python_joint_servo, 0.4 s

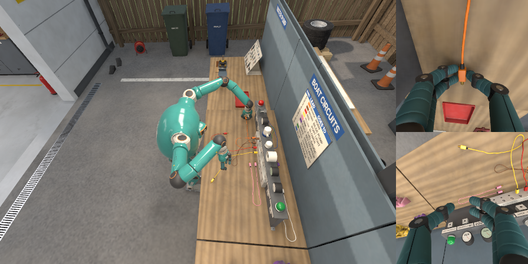R joints 98 109 -53 125 111 -100 -27, 339 -369 1153, 21 -9 -97, 33 94 -1, 27, tips 0 -22 145, 12 21 146, -12 21 146. L joints 102 56 -119 76 101 -58 41, 558 342 819, 4 20 -98, -100 -5 -5, 12, tips 0 15 146, 12 -15 147, -12 -13 147. Torso joints 467. Base. Camera 278 -928 2197, -11 61 -78, 99 8 -7
right.servo_j([1.709, 1.901, -0.916, 2.187, 1.944, -1.743, -0.466])
right.gripper.move(0.027)
right.move_thumb(0.000, -0.022, 0.145)
right.move_index(0.012, 0.021, 0.146)
right.move_middle(-0.012, 0.021, 0.146)
left.servo_j([1.785, 0.971, -2.069, 1.319, 1.764, -1.012, 0.710])
left.gripper.move(0.012)
left.move_thumb(0.000, 0.015, 0.146)
left.move_index(0.012, -0.015, 0.147)
left.move_middle(-0.012, -0.013, 0.147)
torso.move(0.467)
base.move(0.000, 0.000, 0.000)

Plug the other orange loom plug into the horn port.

right.servo_j([1.711, 1.903, -0.914, 2.187, 1.946, -1.745, -0.466])
right.move_thumb(0.000, -0.023, 0.144)
right.move_index(0.012, 0.022, 0.146)
right.move_middle(-0.012, 0.022, 0.146)
left.servo_j([1.818, 0.981, -2.098, 1.351, 1.770, -0.996, 0.696])
left.gripper.move(0.000)
left.move_thumb(0.000, -0.011, 0.131)
left.move_index(0.012, 0.005, 0.138)
left.move_middle(-0.012, 0.007, 0.137)
